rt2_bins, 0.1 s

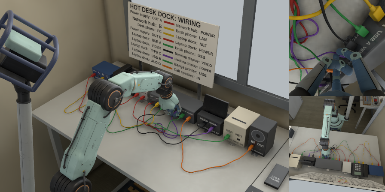R 617 2 40, 28 1 -96, 96 0 28, 15, tips 0 29 102, 8 2 147, -9 3 147. Base. Camera -504 -883 1179, 59 56 -58, 65 -76 -7

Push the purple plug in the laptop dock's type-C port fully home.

0 128 128 128 128 128 128 223 128 128 128 127 129 128 129 129 128 128 128 128
